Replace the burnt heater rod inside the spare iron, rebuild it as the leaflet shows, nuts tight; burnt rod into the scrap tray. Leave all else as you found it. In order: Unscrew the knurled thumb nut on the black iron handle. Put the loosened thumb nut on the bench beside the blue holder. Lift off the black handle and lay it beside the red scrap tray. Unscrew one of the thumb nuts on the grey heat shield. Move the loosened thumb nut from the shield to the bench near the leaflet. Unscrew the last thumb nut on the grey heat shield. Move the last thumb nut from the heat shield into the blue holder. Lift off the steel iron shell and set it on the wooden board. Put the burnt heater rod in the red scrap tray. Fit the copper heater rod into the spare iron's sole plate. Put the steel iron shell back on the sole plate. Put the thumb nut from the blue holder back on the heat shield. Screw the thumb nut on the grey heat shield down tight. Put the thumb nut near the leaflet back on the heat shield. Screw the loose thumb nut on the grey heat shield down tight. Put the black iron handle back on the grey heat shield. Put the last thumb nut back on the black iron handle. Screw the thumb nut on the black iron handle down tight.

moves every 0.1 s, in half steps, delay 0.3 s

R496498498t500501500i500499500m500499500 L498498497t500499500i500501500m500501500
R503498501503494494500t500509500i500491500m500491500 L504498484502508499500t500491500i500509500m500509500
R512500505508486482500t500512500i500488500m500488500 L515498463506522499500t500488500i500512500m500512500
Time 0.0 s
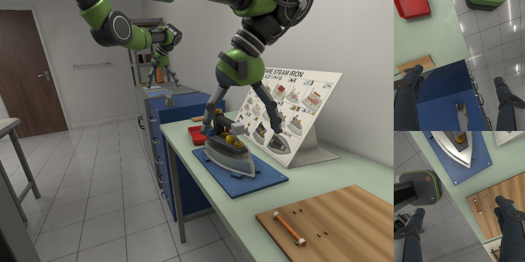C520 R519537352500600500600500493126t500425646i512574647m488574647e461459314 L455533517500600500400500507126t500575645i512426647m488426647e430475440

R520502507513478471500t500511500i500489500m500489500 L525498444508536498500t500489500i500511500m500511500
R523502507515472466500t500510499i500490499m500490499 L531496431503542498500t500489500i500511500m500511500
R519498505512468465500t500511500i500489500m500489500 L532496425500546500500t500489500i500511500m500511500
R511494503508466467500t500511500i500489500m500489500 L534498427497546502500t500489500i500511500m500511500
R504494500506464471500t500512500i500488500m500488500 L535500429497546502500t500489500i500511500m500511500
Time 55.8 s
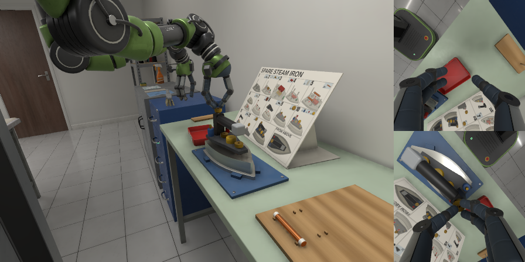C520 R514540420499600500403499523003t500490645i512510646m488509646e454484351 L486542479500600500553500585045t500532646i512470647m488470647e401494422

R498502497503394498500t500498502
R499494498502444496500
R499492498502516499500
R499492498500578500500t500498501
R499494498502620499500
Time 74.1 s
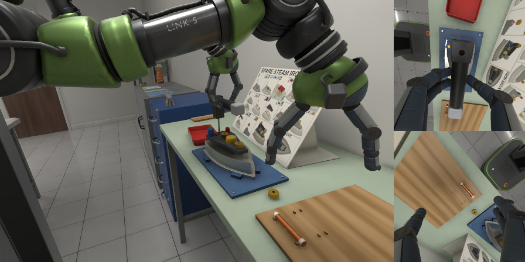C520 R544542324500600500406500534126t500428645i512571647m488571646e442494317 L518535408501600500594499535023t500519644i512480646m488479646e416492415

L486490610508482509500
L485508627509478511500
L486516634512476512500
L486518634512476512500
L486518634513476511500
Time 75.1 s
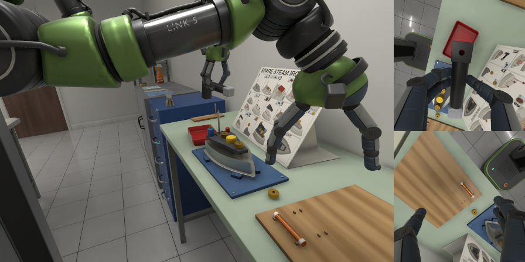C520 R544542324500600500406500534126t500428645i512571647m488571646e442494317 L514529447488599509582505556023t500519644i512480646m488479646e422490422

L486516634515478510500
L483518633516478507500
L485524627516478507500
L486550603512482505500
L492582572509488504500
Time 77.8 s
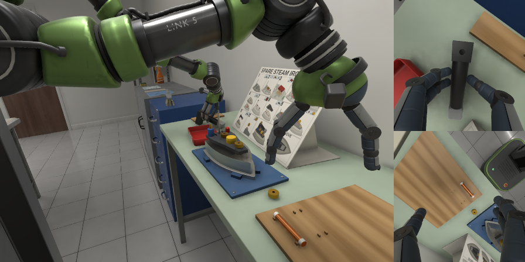C520 R544542324500600500406500534126t500428645i512571647m488571646e442494316 L509574496473594520563501577029t500523645i512477647m488477646e445476441

Li500496500m500496500
Lt500502500m500498500
L497492499i500499500
L497482499
L497468499
L497454499
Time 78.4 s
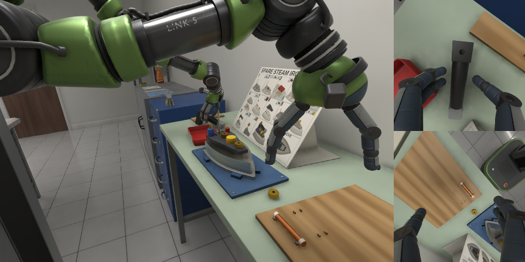C520 R544542324500600500406500534126t500428645i512571647m488571646e442494316 L509574496473594520563501577048t500533645i512468647m488468647e445476441

L496450498
L497450499
L497458499
L497464499
L497474499
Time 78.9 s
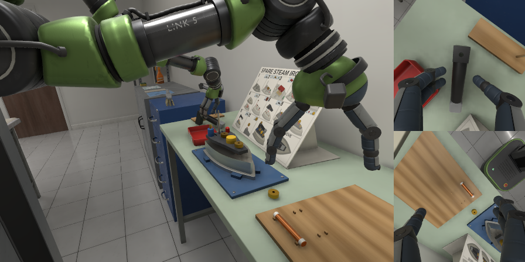C520 R544542324500600500406500534126t500428645i512571647m488571646e442494316 L509568496473594520563501577049t500534645i512467647m488467647e440480439

L497482499
hold
hold
hold
hold
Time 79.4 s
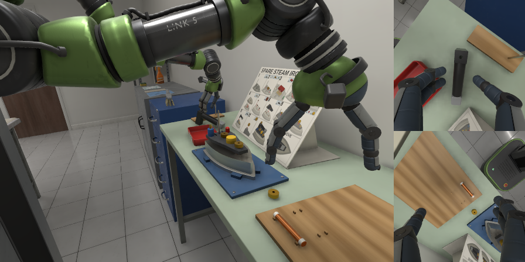C520 R544542324500600500406500534126t500428645i512571647m488571646e442494317 L509561496473594520563501577049t500534645i512467647m488467647e437482437

L499468487496508498500t500496500i500505500m500505500
L501442469491516496500
L504440435487524494500t500496500i500505500m500505500
L506458404485528495500t500496500i500505500m500505500
L509480381485528495500t500496500
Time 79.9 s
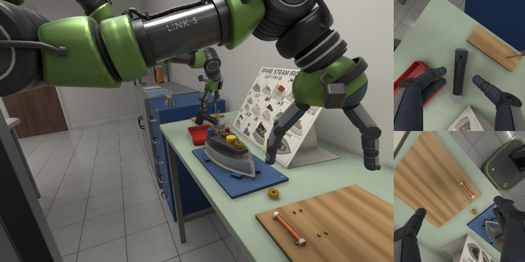C520 R544542324500600500406500534126t500428645i512571647m488571646e442494317 L509558495474595520565502576046t500532645i512469647m488469647e436482437

L510492371485528495500t500499500i500502500m500501500
L512498370484528493500t500491498i500508498m500507498
L511500368486528492500t500497499i500503499m500502499
L511498368486526492500t500489497i500509498m500509498
L511498368486526492500t500503501i500497501m500498501
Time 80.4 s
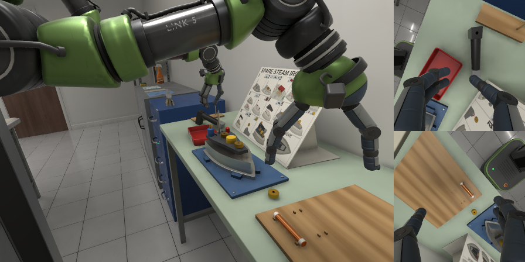C520 R544542324500600500406500534126t500428645i512571647m488571646e442494317 L511552474482597515578506562035t500527645i512475647m488475646e426488429

L512498370488526491500
L510500371488528491500t500506502
L512498370488528491500
L510500371488528491500
L509498374489526490500
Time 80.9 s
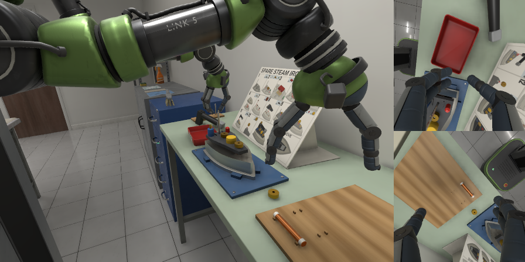C520 R544542324500600500406500534126t500428645i512571647m488571646e442494317 L514552447490599509589505545030t500524645i512477646m488477646e419491422

L509500381490526492500
L506500396490522492500
L507502417491518493500
L504510444494514494500
L501516467495510496500
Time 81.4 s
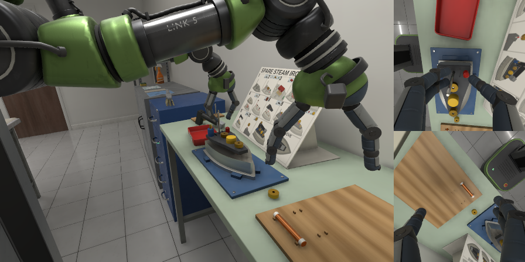C520 R544542324500600500406500534126t500428645i512571647m488571646e442494317 L517552421497600503596502526033t500526645i512476647m488475647e415492418

L500512484
L497508495499504498500
hold
L497500499
hold
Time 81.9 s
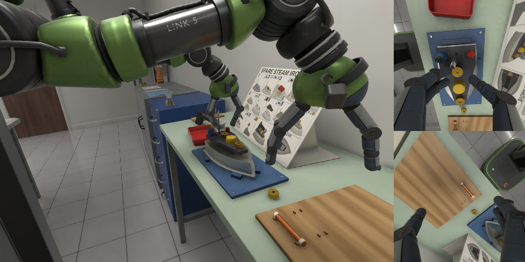C520 R544542324500600500406500534126t500428645i512571647m488571646e442494317 L518554411500600500598500518033t500526645i512476647m488476646e415492416

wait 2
L497514499
L497528499
L495536499
L497532499
L497524499
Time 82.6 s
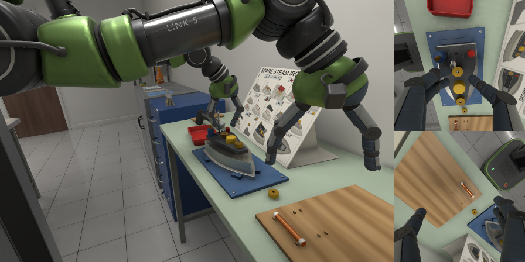C520 R544542324500600500406500534126t500428645i512571647m488571646e442494317 L518555411501600500598499517033t500526645i512476647m488476646e415492416

L497518499
hold
hold
L498500501
hold
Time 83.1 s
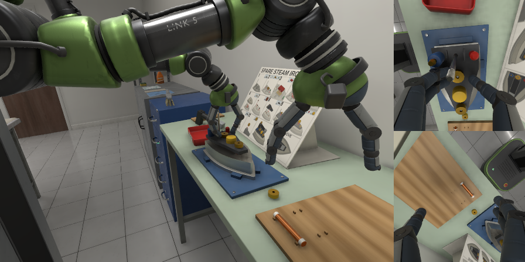C520 R544542324500600500406500534126t500428645i512571647m488571646e442494317 L518561410500600500598499517033t500526645i512476647m488476646e415492416

hold
Lt500496500i500505500m500505500
hold
Lt500496500i500505500m500505500
Lt500496500i500505500m500505500
Lt500496500i500501500m500505500
Lt500496500m500505500
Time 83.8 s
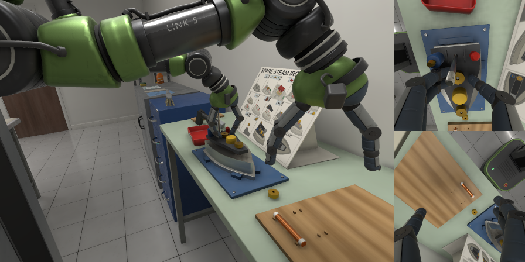C520 R544542324500600500406500534126t500428645i512571647m488571646e442494317 L518562410500600500598499517027t500523645i512479647m488479646e415492416

Lt500496501m500500499
Lt500496501m500499500
Lt500494498i500506498m500506498
Lt500483491i500517494m500518494
Lt500477487i500522491m500523491
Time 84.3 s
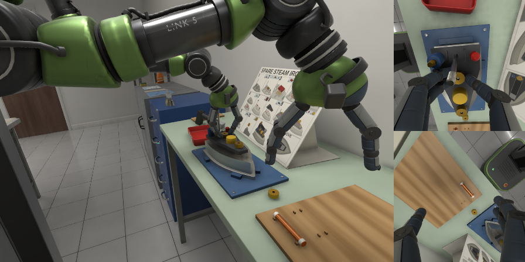C520 R544542324500600500406500534126t500428645i512571647m488571646e442494317 L518562410501600500598499517019t500517646i512480647m488482647e415492416

hold
L498496501500490500500t500475486i500522491m500523490
L498496501500472500500t500473484i500524489m500525488
L498496501500458500500t500470481i500526487m500527486
L498496501499448498500t500475486i500522490m500524489
L498496501499446498500t500478488i500519492m500521491
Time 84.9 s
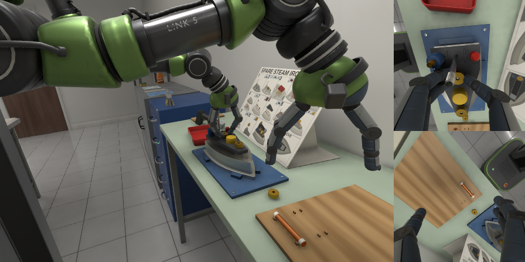C520 R544542324500600500406500534126t500428645i512571647m488571646e442494317 L518562410500600500598500518014t500515644i512483646m488485646e415492416

L498496501499446498500t500479490i500518493m500519492
L498496501500446500500
L498496501502446499500t500476487i500520491m500522490
L498496501502444499500t500473485i500523490m500525489
L497496499502444499500t500477488i500519492m500521491
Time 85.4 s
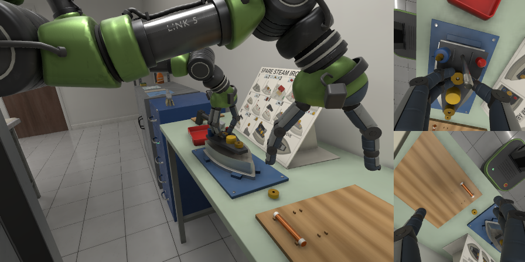C520 R544542324500600500406500534126t500428645i512571647m488571646e442494317 L518562411500600499585500553014t500515644i512484646m488485646e419491414

L497496499500454500500
L498496501500472500500t500474486i500522491m500523490
Lt500471483i500524489m500526488
Lt500470482i500525488m500527487
hold
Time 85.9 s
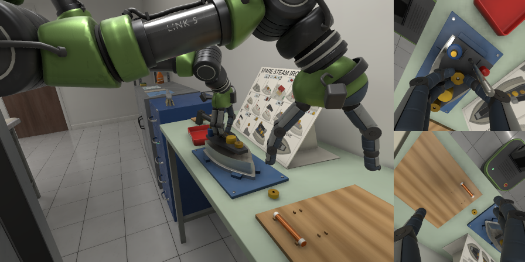C520 R544542324500600500406500534126t500428645i512571647m488571646e442494317 L518562411501600500561500579014t500515644i512484646m488485646e423490413

Lt500475486i500521490m500523489
Lt500479490i500518493m500519492
hold
Lt500489496i500509497m500510497
L497496499t500499500i500501500m500501500
L497494499t500501500i500499500m500499500
L497494499t500502499i500498499m500498499
L497486499t500503499i500497499m500497499
L496474498
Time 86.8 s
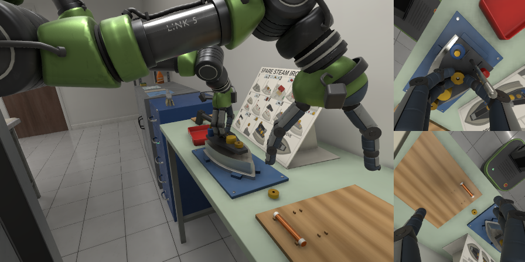C520 R544542324500600500406500534126t500428645i512571647m488571646e442494316 L518562411500600500557500582015t500516644i512483646m488484647e424489413

L494472497m500498500
Lt500502501m500497501
Lt500502501i500499501
Lt500503501m500497500
Li500499501m500498500
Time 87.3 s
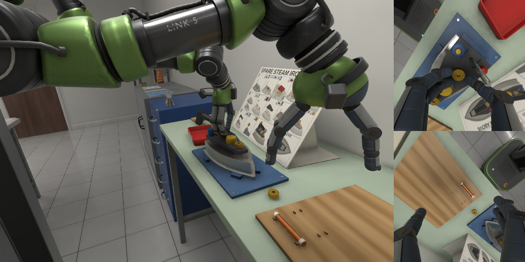C520 R544542324500600500406500534126t500428645i512571647m488571646e442494317 L518559410501600500557500582022t500520644i512479646m488481646e423490413

Lt500502501i500499500
L498498501500502500500t500497501i500504500m500504500
L498498501500516500500i500505500
L498498501500532500500t500495500m500505500
L497500499500546500500t500494500i500505500m500505500
L498498501500550500500t500494500i500505500m500505500
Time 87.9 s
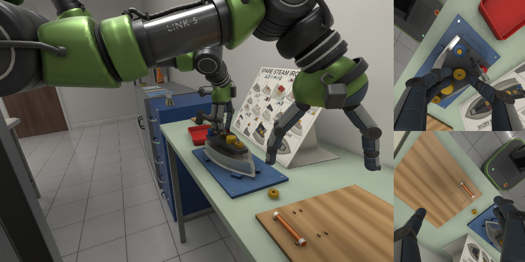C520 R544542324500600500406500534126t500428645i512571647m488571646e442494317 L517558410500600500557500582027t500523645i512478647m488478646e423490413

L497498502500552500500t500495500i500505500m500505500
L497498502499552498500t500495500i500505500m500505500
L498498501499552498500i500504500m500505500
L497500499499552498500t500491497i500507498m500506498
L498498501502552499500t500499500i500502500m500502500
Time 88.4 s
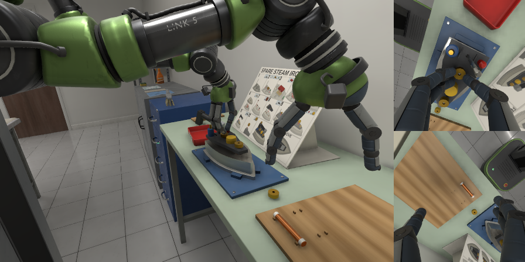C520 R544542324500600500406500534126t500428645i512571647m488571646e442494317 L517558410500600500578500562011t500514646i512486647m488486646e419491414

L498498501501552497500
L498498501499552498500
L498500501499550498500
L498508501500536500500
L497516499500514500500
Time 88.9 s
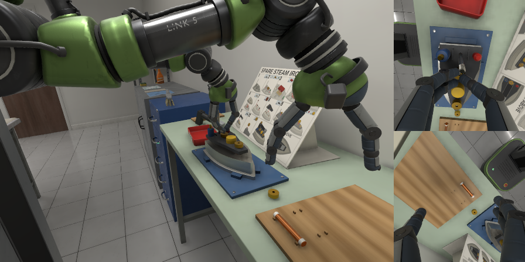C520 R544542324500600500406500534126t500428645i512571647m488571646e442494317 L517558410500600500596500529001t500509645i512491646m488491646e415492416

L497514499500468500500
L497508499500426500500
L496508500498392501500
L496508500500370500500
L497508502500358500500i500499500
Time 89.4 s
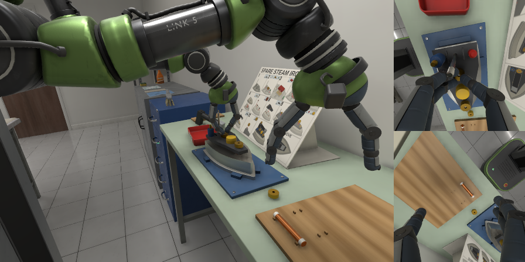C520 R544542324500600500406500534126t500428645i512571647m488571646e442494317 L517559410500600500599500511002t500510645i512491647m488490647e414492416

L497508502501354502500
L497502502503380501500t500501501
L495494503503426501500
L494490501503494501500t500502501
R496498500 L494490501500562500500
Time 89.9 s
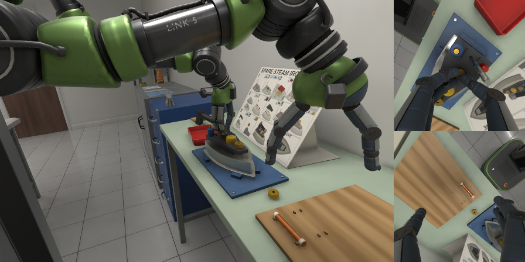C520 R544542324500600500406500534126t500428645i512571647m488571646e442494317 L518559410500600499556501583002t500510645i512491646m488491646e424489413

L496492500500610500500t500501500
L497494502500634500500t500499500
L498496501501638497500
L499498503501632497500
L502500503500614496500
